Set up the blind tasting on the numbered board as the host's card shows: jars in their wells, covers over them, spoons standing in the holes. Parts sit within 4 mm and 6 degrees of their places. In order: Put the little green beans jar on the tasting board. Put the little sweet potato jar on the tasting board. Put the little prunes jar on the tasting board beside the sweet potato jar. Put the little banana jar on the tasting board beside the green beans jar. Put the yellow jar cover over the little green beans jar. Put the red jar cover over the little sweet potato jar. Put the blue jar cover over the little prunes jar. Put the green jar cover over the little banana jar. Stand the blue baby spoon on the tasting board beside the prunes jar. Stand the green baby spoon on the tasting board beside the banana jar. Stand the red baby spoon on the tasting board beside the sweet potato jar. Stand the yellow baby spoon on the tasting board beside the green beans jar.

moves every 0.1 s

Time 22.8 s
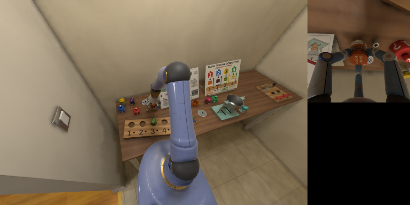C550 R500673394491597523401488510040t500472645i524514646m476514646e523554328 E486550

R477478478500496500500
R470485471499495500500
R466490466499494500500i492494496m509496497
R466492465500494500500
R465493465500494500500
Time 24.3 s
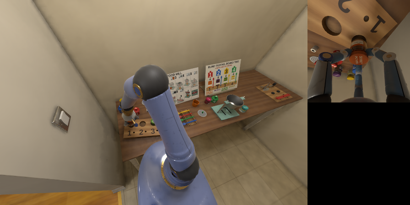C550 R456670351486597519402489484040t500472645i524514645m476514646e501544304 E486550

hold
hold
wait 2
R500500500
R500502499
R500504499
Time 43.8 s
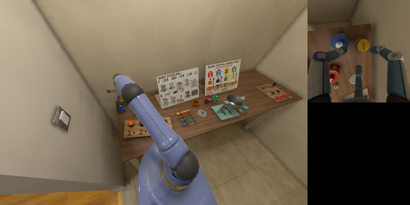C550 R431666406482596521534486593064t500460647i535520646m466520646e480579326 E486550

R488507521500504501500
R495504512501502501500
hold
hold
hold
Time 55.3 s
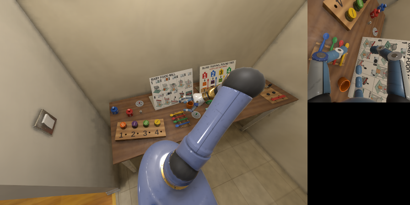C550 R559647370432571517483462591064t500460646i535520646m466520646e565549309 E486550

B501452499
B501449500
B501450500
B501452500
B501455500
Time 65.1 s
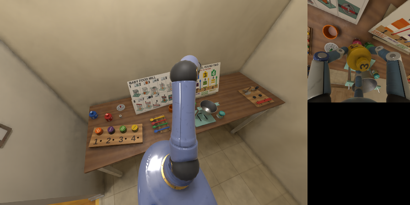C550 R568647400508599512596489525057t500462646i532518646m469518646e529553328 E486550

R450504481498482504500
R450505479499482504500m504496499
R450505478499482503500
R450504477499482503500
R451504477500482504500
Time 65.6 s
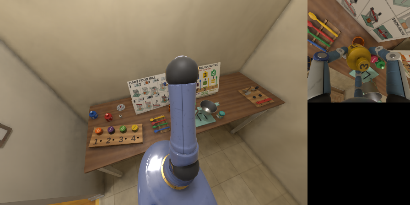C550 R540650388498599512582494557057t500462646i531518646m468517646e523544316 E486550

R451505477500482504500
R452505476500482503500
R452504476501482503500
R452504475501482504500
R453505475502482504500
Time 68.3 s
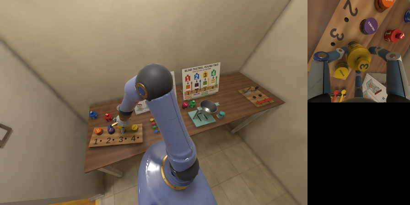C550 R445667339466593512485482597057t500462646i531518646m469518646e503542303 E486550

R495507500501500498500
R496513500
R499517500
R501518501
R501517500
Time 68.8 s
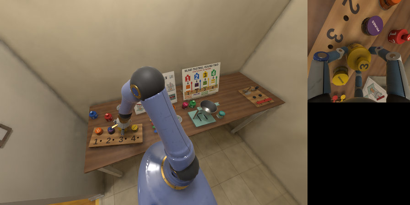C550 R443675339468594513484482597057t500462646i531518646m469518646e498546307 E486550

R500513499
R500508500
R500503500
hold
hold
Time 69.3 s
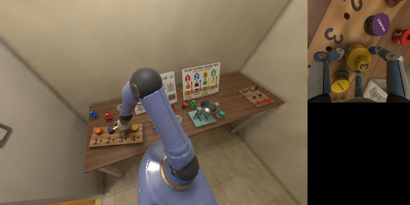C550 R443679339468594513484481597057t500462646i531518646m469518646e497549310 E486550

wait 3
R501500500
hold
hold
R500500500
hold
Rt500503499i497497499m503498499
Rt500501500i499499500m501499500
Rt500499500i501500500m499500500
Rt500499500i501501500m499501500
Rt500498500i502501500m498501500
Rt500497500i502501500m498501500
Rt500496500i503502500m497502500
Rt500498500i504502500m496503500
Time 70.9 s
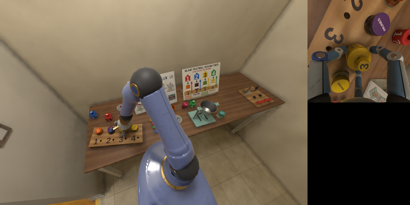C550 R443679339468594513484481597064t500458646i534519647m466519646e497549310 E486550

Rt500499500i503502500
hold
hold
hold
R500490500t500499500i501501500m499501500
R500479500
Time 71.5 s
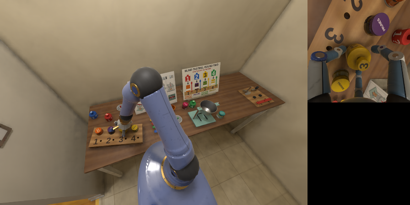C550 R444679339468594513484482597070t500457646i537521647m463521646e498548309 E486550

R500472500
R498471501
R492477502501499504500
R484485503502498509500
R478493506503498513500
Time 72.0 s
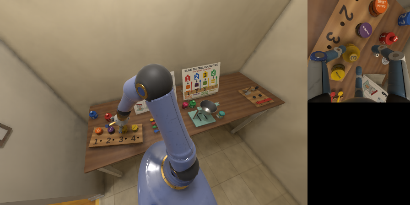C550 R440664340462591514484479596071t500457646i538522646m462522646e504542303 E486550

R474498509504497515500
R472500515504497516500
R470500521504497518500
R469501529504496517500
R469501537504496514500
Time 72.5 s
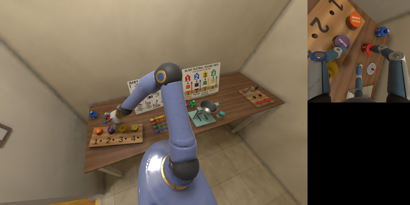C550 R424664349437576517486468594071t500457646i538522647m462522646e516556329 E486550

R476504539503496510500
R483506539501496506500
R488509531500497503500
R491513521500498501500
R493515510
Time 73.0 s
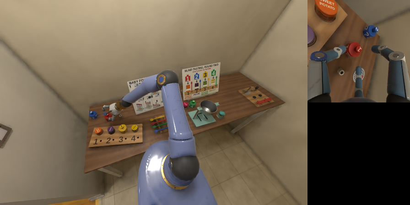C550 R414668367430570514483465592071t500457646i538522647m462522646e517571341 E486550

R495514504
R497508501501500500500
hold
R500500500500500500500
hold
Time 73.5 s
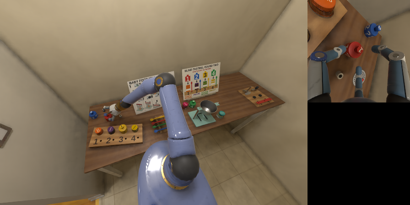C550 R413672368430570514483464592071t500457646i538522647m462522646e515575342 E486550

R500500500
R497506501
R494513502
R492518502
R491521501
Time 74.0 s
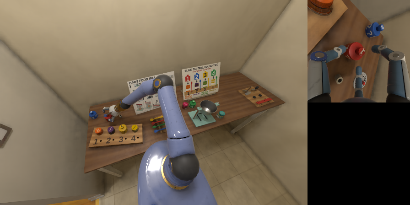C550 R410677369430570514483464592071t500457646i538522647m462522646e513579344 E486550

R492520502
R494516501t500502500i498499500m502499500
R496512501i497498500m503498500
R497509501t500504500i494496499m506496499
R498506500t500500501i499500500m500500501
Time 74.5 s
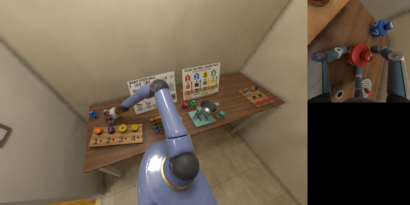C550 R407686370430570514483464592066t500459646i535520646m465520646e509587346 E486550

Rt500504500i496498500m504498500
Rt500501500i501501500m499500500
Ri501500500
Rt500502500i498499500m502499500
Rt500508500i493496500m508496500
Rt500512500i490494500m510495500
Rt500509500i490494500m507496500
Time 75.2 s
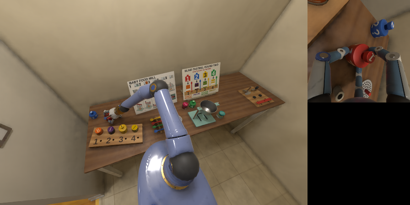C550 R407686370430570514483464592053t500466647i529517647m470519647e509588346 E486550

Rt500501499i499499499m502498499
Rt500504498i495497498m506495498
hold
hold
R500489500
R500479498
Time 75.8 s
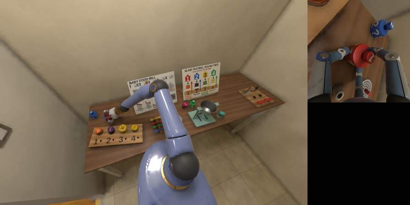C550 R407684370430570514483464592053t500466647i529517647m470518647e509586346 E486550

R499477491500499500500
R496477482500497499500
R494475472500496499500
R493473464500496499500
R493473460500496498500
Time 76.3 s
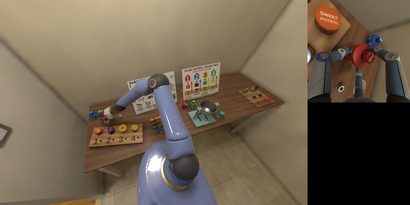C550 R405671357430571511478464591053t500466647i529517647m470518647e507572339 E486550

R492475459499495498500
R492479461499495498500
R493484464500496499500
R495494473500497499500m505495498
R497504482500498499500
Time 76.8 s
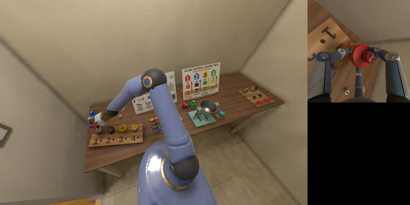C550 R401661338431573506470465589053t500466647i529517647m470518647e502560328 E486550

R498511491499498499500
R500513497
R500509500
hold
hold
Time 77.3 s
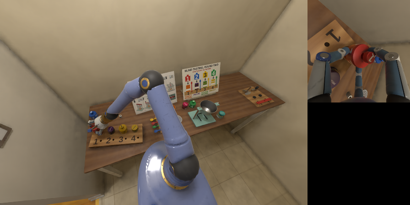C550 R400666335432573504469466589053t500466647i529517646m469518647e500563329 E486550

hold
R502504499
R503509498501500499500
R502513499
R500517499
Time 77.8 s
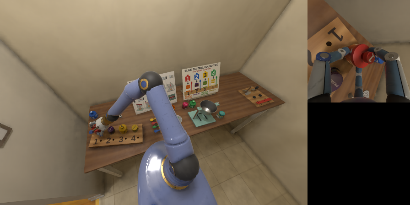C550 R401670335433574504468466588053t500465647i529517646m469518647e499565330 E486550

R500519500
R500517500e500518513
R500512500e502514511
R501507500e500508505
R501503499e500503502
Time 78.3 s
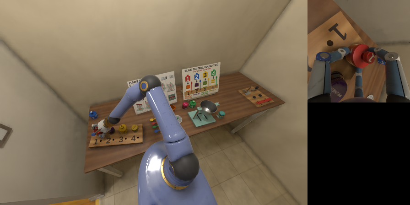C550 R401678335433574504468466588053t500465647i529517646m469518647e499573335 E486550

R500501500e500501501
R500500500
Ri497497499m506495498
Rt500504499i498498499m505497499
Rt500501500i499499500m502499500
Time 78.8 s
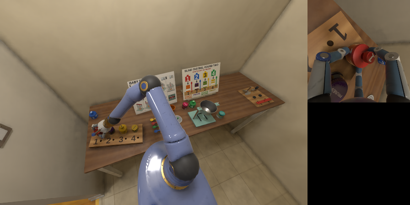C550 R401678334433574505468466588053t500465647i529517646m470518647e499573336 E486550

Rt500499500i500501500m499500500
Ri501501500m499500500
Rt500498500i502501500m498501500
Rt500497500i503501500m498501500
Rt500496500i503502500m497502500
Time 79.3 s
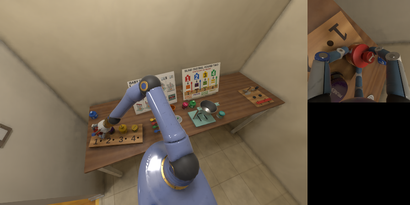C550 R401678334433574505468466588059t500462647i531518647m467519647e499573336 E486550

Ri503502500m498501500
hold
Ri502501500
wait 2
R504489500t500496500i504502500m496502500
R509478500
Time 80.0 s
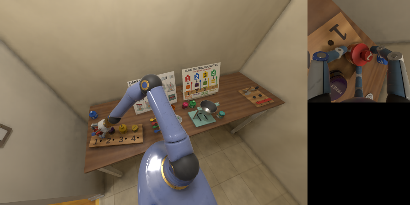C550 R402675334433574505468466588067t500458647i536521647m464521647e500572335 E486550

R511472500
R507472500500501500500
R493473505500505501500
R477477510500509501500
R465485519500513501500
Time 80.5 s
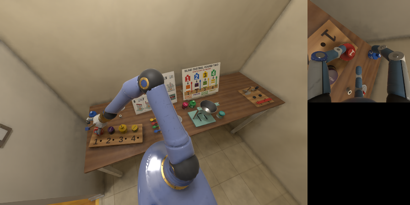C550 R398661338432573511478465591072t500456647i538522647m462522647e500560326 E486550

R460493527501515502500
R461500535502517502500
R467506541502518502500
R475509545502517502500
R482511546501516502500
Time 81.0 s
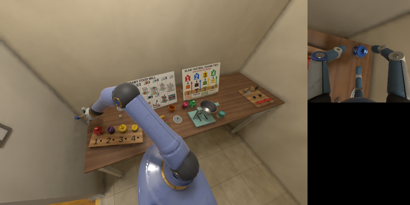C550 R380663360436570532507464593072t500456647i538522647m462522647e479566314 E486550

R488513539502514502500
R492515529502512502500
R494517518502508501500
R495517508501504500500
R497511503
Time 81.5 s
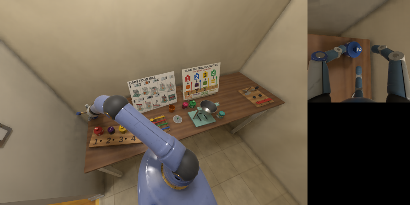C550 R376671371441569541521464591072t500456647i538522647m462522647e468577310 E486550

hold
hold
hold
R498507502
R496515503
R493520504
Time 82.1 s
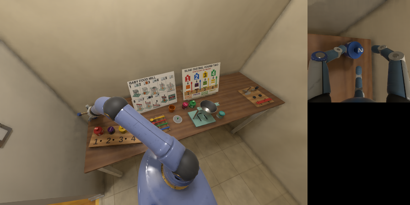C550 R375674372441569542522464591072t500456647i538522647m462522647e466581311 E486550

R493521505
R493519504
R494517503t500503500i498499500m503498500
R496513503t500503499i496498499m504498499
R497509503t500505499i494496499m507496499
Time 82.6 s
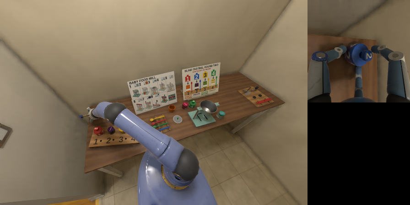C550 R372684374441569542522464591069t500457647i537521647m463521647e462592312 E486550

R498505501t500501500i499500500m501499500
Rt500504500i496498500m505497500
Rt500500501i501501500m498501500
Ri501500500
Rt500499500
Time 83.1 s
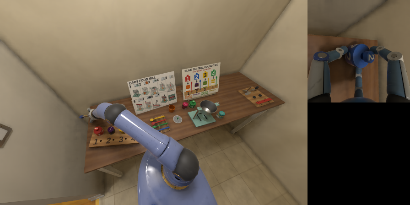C550 R371686374441569542522464591063t500460647i534520646m466519646e462593312 E486550

Rt500506499i495497500m506497500
Rt500512499i490494500m510494500
Rt500512500m510494500
Rt500500499i500500501m501499500
Rt500502498i496497498m505496497
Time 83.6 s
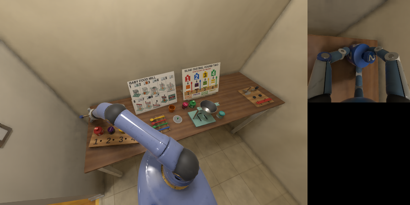C550 R371686374441569542522464591054t500465647i530517647m470518647e462593312 E486550

Rt500503498i495497498
Rm505496498
Rm505497499
Ri496498499
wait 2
R500489501
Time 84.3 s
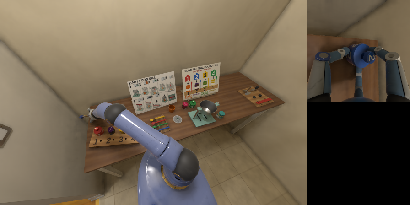C550 R371686374441569542522464591053t500465646i529517646m470517646e462593312 E486550

R502479500
R510476493500498500500
R520478487500495500500
R529477481499492500500
R534474475499488499500
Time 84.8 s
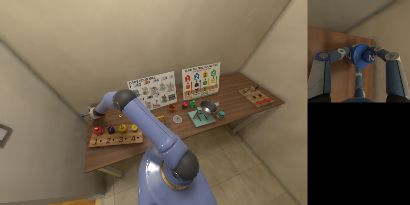C550 R381673368437569537514463592053t500465646i529517646m470517646e474578319 E486550

R537474472499487499500
R538476472499487499500
R539479472499486499500
R540483472499486499500
R541487471498487499500
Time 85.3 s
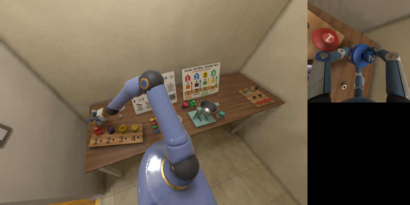C550 R402662352432570521490463592053t500465646i529517646m470517646e500562328 E486550

R542490471498487499500
R540494472499487499500
R537498474499488499500
R528504480499491500500
R519510487499494500500
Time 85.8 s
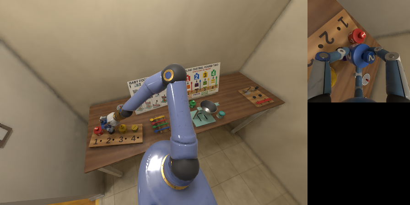C550 R421661338430571507472464589053t500465646i529517646m470517646e521559332 E486550

R509514494499496500500
R503515498
R500510500499499499500
R500503500
hold
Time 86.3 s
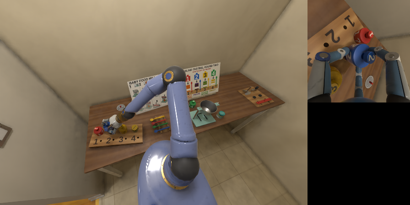C550 R423666337430572504469465589053t500465646i529517646m470517646e523563336 E486550

hold
R502505499500500499500
R503511498500500497500
R502515499
R500517500
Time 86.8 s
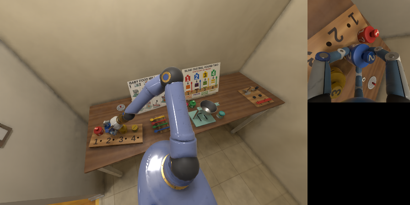C550 R423670337432573504468466589053t500465646i529517646m470517646e521565337 E486550

R501519500
R501517500
R500512500
R500508500
hold
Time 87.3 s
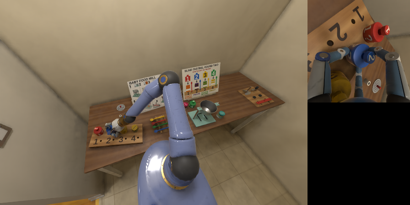C550 R423679337432573504468466589053t500465646i529517646m470517646e519572341 E486550

hold
R500500500
hold
Rt500502500m504497499
Rt500501500i499499500m501499500
Rt500499500i500501500m499500500
Ri501501500m499501500
Rt500498500i502501500m498501500
